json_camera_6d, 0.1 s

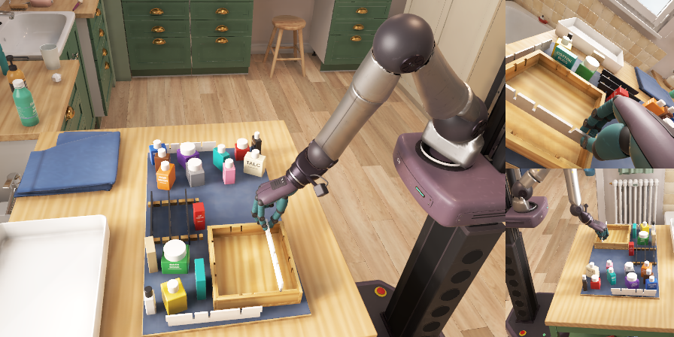R 39 143 1099, -10 84 54, -98 -1 -18, 0, tips 15 40 125, 24 55 126, 6 55 125, -10 42 56, -22 41 51. Base. Camera 872, 6 -78 -63
{"arm": {"position": [0.039, 0.143, 1.099], "rotation": [0.148, 0.546, -0.825, -0.983, -0.006, -0.181], "gripper": 0.000, "thumb": [0.015, 0.040, 0.125], "index": [0.024, 0.055, 0.126], "middle": [0.006, 0.055, 0.125], "ring": [-0.010, 0.042, 0.056], "little": [-0.022, 0.041, 0.051]}, "base": [0.000, 0.000, 0.000]}

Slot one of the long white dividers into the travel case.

{"arm": {"position": [0.039, 0.145, 1.101], "rotation": [0.148, 0.545, -0.825, -0.984, -0.006, -0.180], "gripper": 0.000, "thumb": [0.016, 0.052, 0.120], "index": [0.022, 0.048, 0.123], "middle": [0.005, 0.049, 0.122], "ring": [-0.010, 0.043, 0.056], "little": [-0.022, 0.041, 0.051]}, "base": [0.000, 0.000, 0.000]}
